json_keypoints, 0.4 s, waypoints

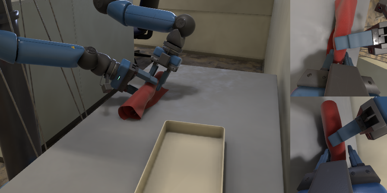R 440 -18 52, 86 20 -48, 50 -8 86, 58. L 448 21 51, -41 -27 -87, -91 16 38, 33. Base. Camera 631 -904 428, -20 89 -41, 98 22 -1
{"right": {"points": [337.5, -41.4, 109.3, 420.6, -14.8, 18.2, 459.7, -21.2, 85.4]}, "left": {"points": [497.1, 53.8, 155.8, 424.0, 25.6, 61.2, 472.0, 17.0, 41.3]}, "base": [0.0, 0.0, 0.000]}

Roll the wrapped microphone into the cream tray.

{"right": {"points": [332.9, -40.4, 100.7, 432.3, -16.2, 35.2, 448.4, -18.9, 69.6]}, "left": {"points": [503.5, 52.8, 153.2, 428.7, 24.5, 61.1, 466.9, 17.6, 42.3]}, "base": [0.1, 0.0, 0.000]}
